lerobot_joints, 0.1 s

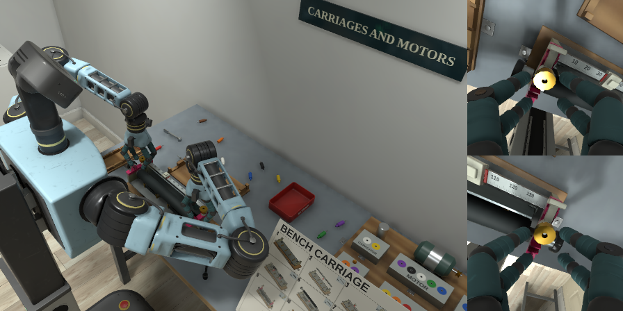R joints 60 52 -67 129 -101 104 -43, 344 -168 112, -8 -4 -100, 43 -90 0, 33, tips 19 -25 131, 19 24 131, -19 24 131, -19 -24 131. L joints 102 53 -110 129 -86 77 10, 344 150 111, -8 -4 -100, 43 -90 0, 32, tips 19 24 131, 19 -25 131, -19 -24 131, -19 24 131. Torso joints 701. Base. Camera -158 -775 1039, 54 52 -66, 71 -71 3
{"right_j1.pos": 60.2, "right_j2.pos": 52.0, "right_j3.pos": -66.8, "right_j4.pos": 129.2, "right_j5.pos": -101.1, "right_j6.pos": 103.9, "right_j7.pos": -42.6, "right_grip.pos": 29, "right_thumb_x.pos": 18.8, "right_thumb_y.pos": -24.6, "right_thumb_z.pos": 131.4, "right_index_x.pos": 18.6, "right_index_y.pos": 24.4, "right_index_z.pos": 131.0, "right_middle_x.pos": -18.6, "right_middle_y.pos": 23.9, "right_middle_z.pos": 131.0, "right_ring_x.pos": -18.6, "right_ring_y.pos": -23.9, "right_ring_z.pos": 131.3, "left_j1.pos": 101.7, "left_j2.pos": 52.8, "left_j3.pos": -109.6, "left_j4.pos": 129.0, "left_j5.pos": -86.0, "left_j6.pos": 76.7, "left_j7.pos": 9.8, "left_grip.pos": 29, "left_thumb_x.pos": 18.7, "left_thumb_y.pos": 24.0, "left_thumb_z.pos": 130.9, "left_index_x.pos": 18.6, "left_index_y.pos": -24.5, "left_index_z.pos": 131.3, "left_middle_x.pos": -18.6, "left_middle_y.pos": -23.9, "left_middle_z.pos": 131.1, "left_ring_x.pos": -18.6, "left_ring_y.pos": 23.6, "left_ring_z.pos": 131.1, "t1.pos": 700.9, "forward.pos": 0.0, "left.pos": 0.0, "turn_left.pos": 0.0}

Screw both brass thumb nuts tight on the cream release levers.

{"right_j1.pos": 62.8, "right_j2.pos": 52.6, "right_j3.pos": -69.3, "right_j4.pos": 129.5, "right_j5.pos": -102.9, "right_j6.pos": 103.9, "right_j7.pos": -79.6, "right_grip.pos": 29, "right_thumb_x.pos": 18.8, "right_thumb_y.pos": -24.4, "right_thumb_z.pos": 131.3, "right_index_x.pos": 18.6, "right_index_y.pos": 24.0, "right_index_z.pos": 131.0, "right_middle_x.pos": -18.6, "right_middle_y.pos": 24.2, "right_middle_z.pos": 131.1, "right_ring_x.pos": -18.6, "right_ring_y.pos": -23.2, "right_ring_z.pos": 130.6, "left_j1.pos": 101.2, "left_j2.pos": 53.2, "left_j3.pos": -109.0, "left_j4.pos": 129.3, "left_j5.pos": -87.6, "left_j6.pos": 74.3, "left_j7.pos": 47.0, "left_grip.pos": 29, "left_thumb_x.pos": 18.8, "left_thumb_y.pos": 24.6, "left_thumb_z.pos": 130.9, "left_index_x.pos": 18.6, "left_index_y.pos": -24.4, "left_index_z.pos": 131.3, "left_middle_x.pos": -18.6, "left_middle_y.pos": -23.2, "left_middle_z.pos": 130.4, "left_ring_x.pos": -18.6, "left_ring_y.pos": 23.7, "left_ring_z.pos": 131.2, "t1.pos": 700.5, "forward.pos": 0.0, "left.pos": 0.0, "turn_left.pos": 0.0}
